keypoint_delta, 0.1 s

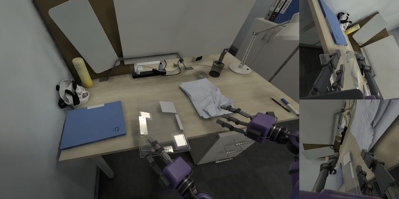R 358 480 368, -59 31 74, 19 95 -25, 61. L 9 514 224, -61 10 79, 12 -97 21, 43. Camera 599, 0 72 69, 100 0 0

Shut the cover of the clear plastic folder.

R500500500 L485488496503527506513533493
